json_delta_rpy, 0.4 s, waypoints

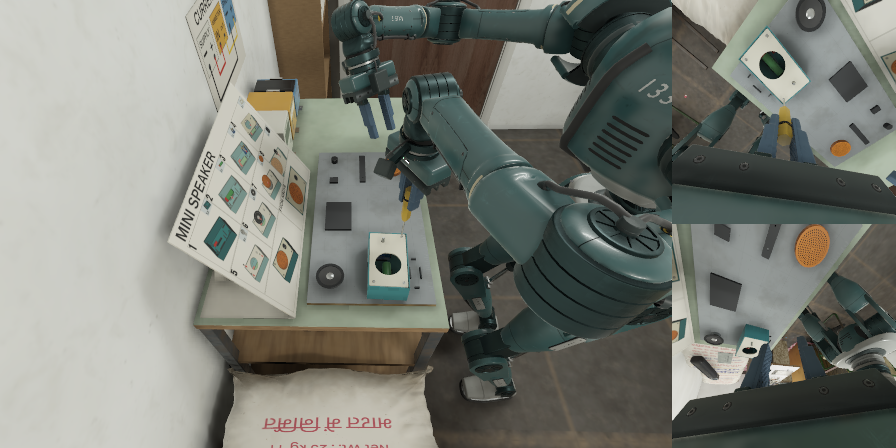R 457 -133 1021, -31 39 -87, -77 -64 -1, 37. L 414 52 1002, 1 -1 -100, 54 -84 1, 16. Base. Camera 517 496 1489, 5 -62 -78, -100 -4 -3

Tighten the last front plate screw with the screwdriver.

{"right": {"position": {"x": -0.1, "y": 0.0, "z": 0.0}}, "left": {"position": {"x": -0.4, "y": -1.0, "z": -0.1}, "rotation": {"roll": 0.2, "pitch": 0.3, "yaw": 42.7}, "grip": 0.00}, "base": {"forward": -0.2, "left": 0.0, "turn_left": 0.0}}
